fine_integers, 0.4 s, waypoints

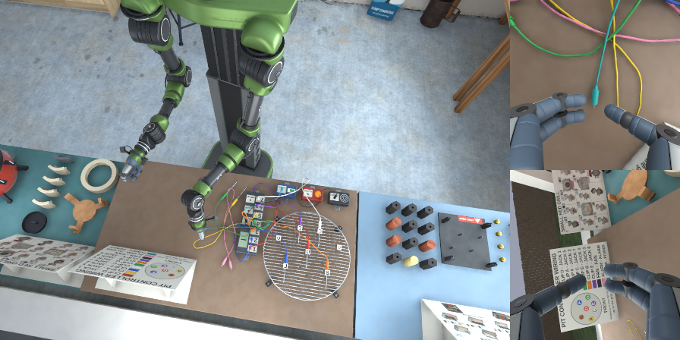R 551 -199 1112, 81 -15 -57, -58 -7 -81, 22, tips 0 -20 129, 12 20 131, -12 19 131. L 566 134 897, -6 -3 -100, 85 53 -7, 23, tips 0 21 130, 12 -19 130, -12 -19 131. Base. Camera 814 513 2389, -38 -16 -91, -39 92 0
55067,-19900,111187,-16917,16990,-10348,2188,0,-1962,12921,1151,1967,13092,-1152,1903,13098,56631,13363,89716,-15035,-27193,889,2292,0,2061,12990,1151,-1938,13045,-1152,-1943,13069,0,0,0

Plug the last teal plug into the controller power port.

55046,-19895,111198,-16930,16995,-10349,2210,0,-1974,12929,1152,2066,13075,-1151,1911,13091,56235,13519,84632,-14958,-27242,1028,2272,0,2050,12992,1151,-1926,13049,-1152,-1923,13064,3,8,1
